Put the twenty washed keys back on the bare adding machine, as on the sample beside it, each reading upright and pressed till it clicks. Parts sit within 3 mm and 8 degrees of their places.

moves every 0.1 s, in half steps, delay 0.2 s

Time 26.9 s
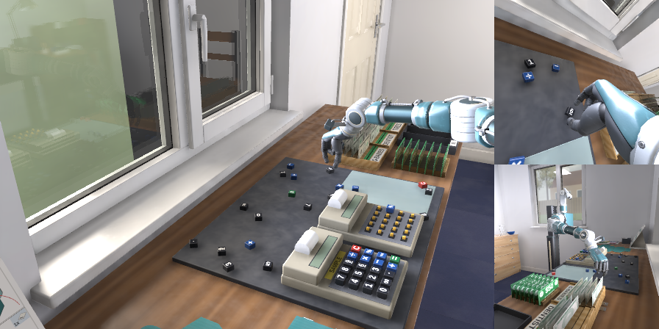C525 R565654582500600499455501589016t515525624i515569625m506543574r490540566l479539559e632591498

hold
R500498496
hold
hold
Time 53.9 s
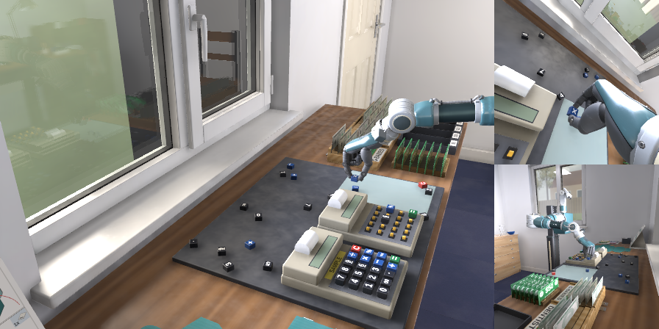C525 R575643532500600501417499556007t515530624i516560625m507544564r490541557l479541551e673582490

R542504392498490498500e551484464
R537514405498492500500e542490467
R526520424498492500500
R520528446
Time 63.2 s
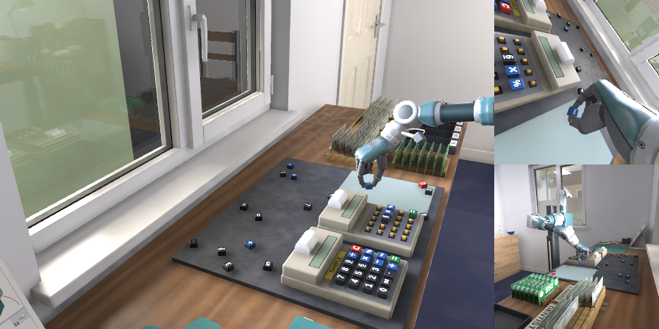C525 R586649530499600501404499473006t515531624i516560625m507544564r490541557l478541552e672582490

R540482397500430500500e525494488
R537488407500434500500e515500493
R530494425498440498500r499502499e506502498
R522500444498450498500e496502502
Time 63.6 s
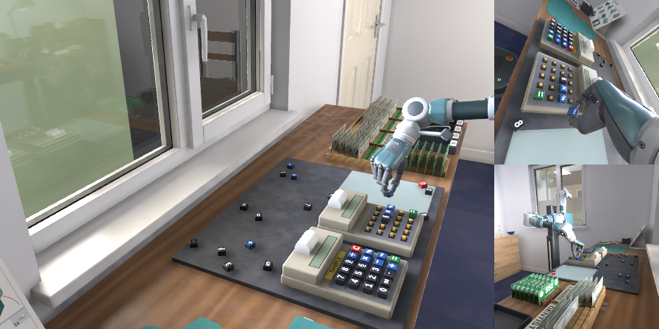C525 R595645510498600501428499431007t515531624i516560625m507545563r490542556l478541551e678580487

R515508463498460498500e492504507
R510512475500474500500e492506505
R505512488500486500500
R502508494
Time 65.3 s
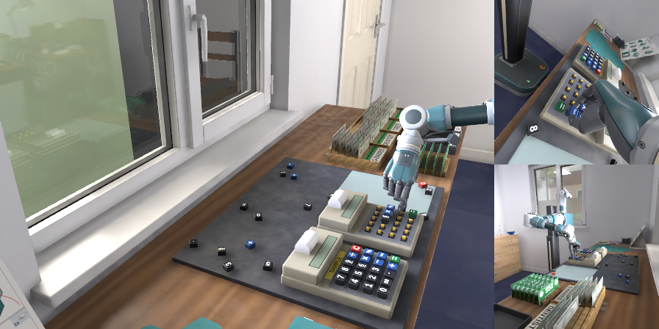C525 R598649501499600500452500412007t515531624i516560625m507545563r490543556l478542551e677581488

hold
hold
hold
hold
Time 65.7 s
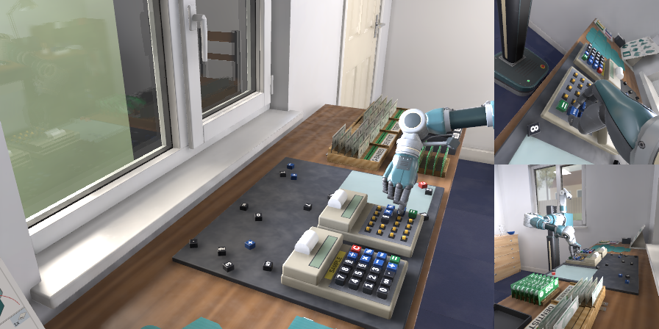C525 R598651501499600500452500412007t515531624i516561625m507545563r490543556l478542551e676581488

hold
hold
hold
R502500498
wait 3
Rt501506498i501494498
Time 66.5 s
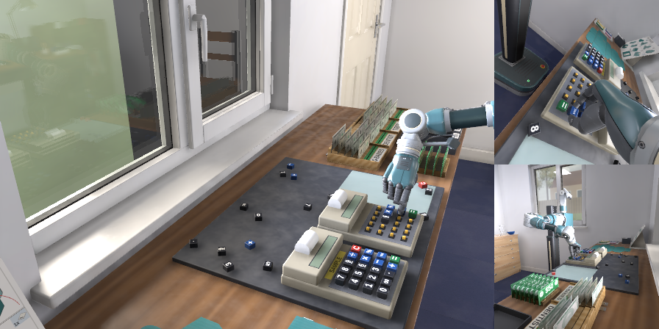C525 R598652501499600500452500412007t515531624i516561625m507545563r490543556l478542551e677581488

Rt500499500i500499500
Ri500501500
Rt500498500i500501500
Rt500498500i500502500
Rt500497500i500502500
Ri500503500
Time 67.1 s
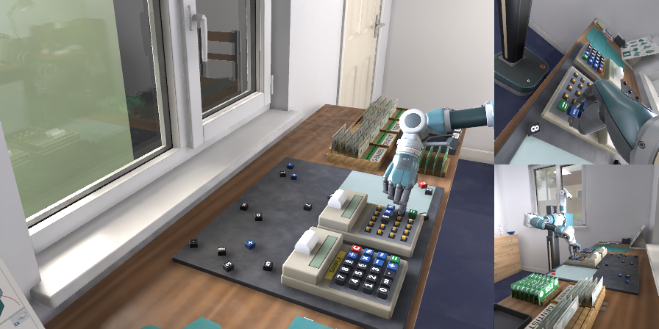C525 R598652501499600500452500412010t515529624i515563625m507545563r490543556l478542551e677581488

Rt500498500i500504500m500499503r500498502l500499502
Rt500498500m500499507r500499504l500499503
Rt500498501i500503500m499498507r500498507l501498506
R500492498m499500506l501500504
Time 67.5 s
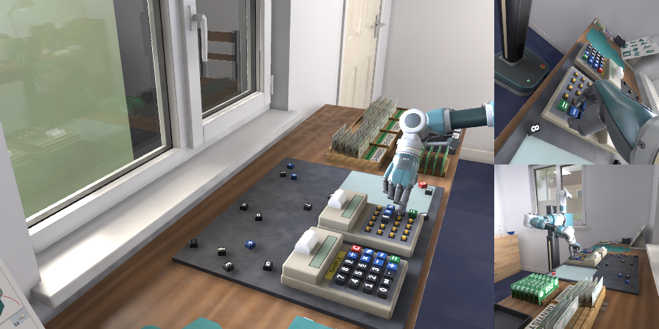C525 R598652501499600500452500412014t515526624i515566625m507545564r490543556l478541551e677581488

R502482498m500500505r500500504l500500502
R496470500500502500500m500500502r500500502l500500502
R489464507500508500500m500500502r500500502
R472462524500514500500
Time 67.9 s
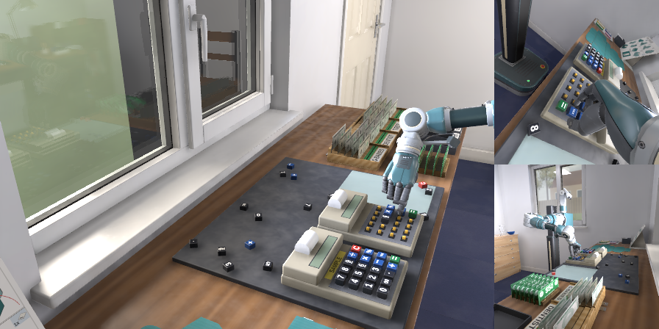C525 R598649501499600500452500413017t515524625i515569625m506543573r490541563l478540556e677581488

R451464544500520500500r500500502l501500501
R433470561500524498500r500499501l501500501
R419480572500528498500
R414488577500528500500l500499501
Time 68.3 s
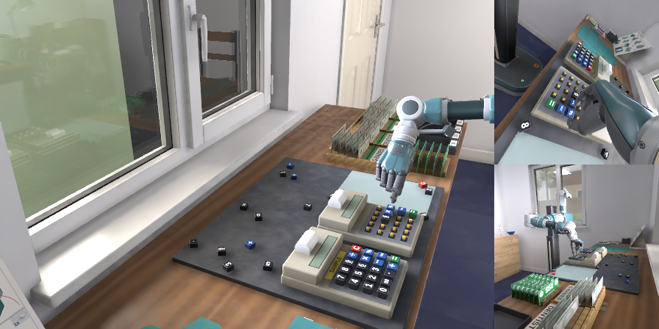C525 R593643506499600500444499417017t515524625i516569625m506543574r490541565l478540558e674582489

R412496577500526500500e408516529
R414510577502526500500
R416522577502528500500
R431542564502528500500
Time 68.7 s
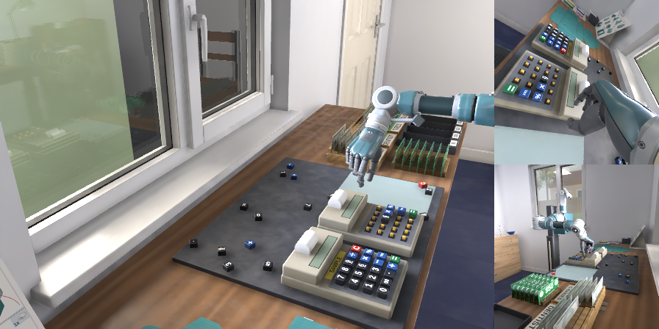C525 R573640524500600499428499431017t515524625i516569625m506543574r490540566l478539559e652587497

R451560544502522500500
R474564524504514500500
R491552511
R498532502502502502500
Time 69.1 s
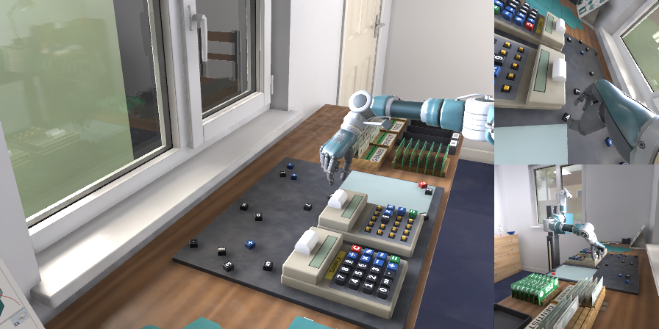C525 R560650536500600499417499444017t515524625i516569625m506543574r490540566l478539559e638592498

R502514498
hold
hold
hold
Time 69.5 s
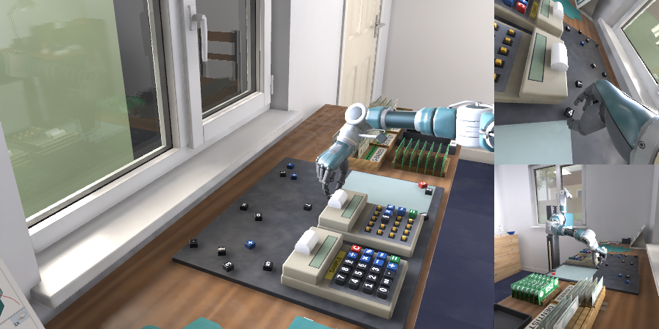C525 R559656537500600500416499446017t515524625i516569625m506543574r490540566l478539559e637594498

hold
R500504496502502500500
R500508496
R500514496
R500516496
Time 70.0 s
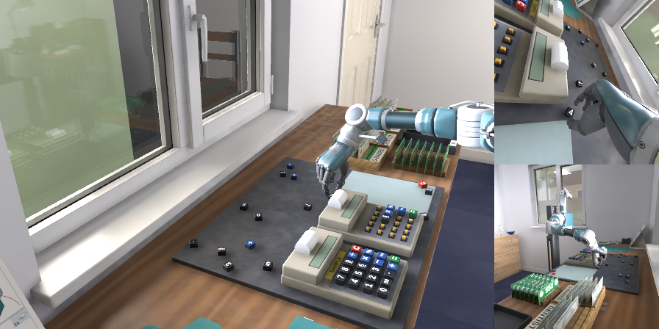C525 R559657537500600500416500446017t515524625i516569625m506543574r490540566l478539559e637594498

R500514496
R500508496
hold
hold
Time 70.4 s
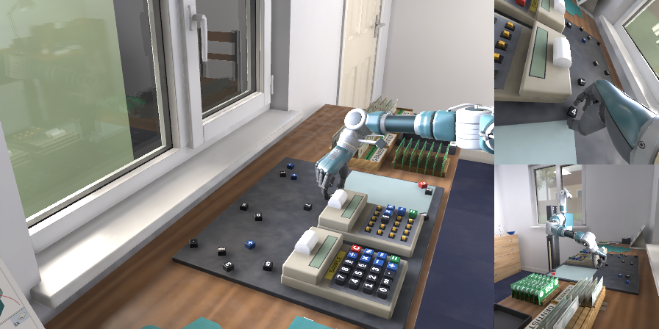C525 R559660536500600500416500446017t515524625i516569625m506543574r490540566l478539559e637595498

hold
R502498498
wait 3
Rt500506500i499496500
hold
Rt500506500i500496500
Rt500505500i500495500
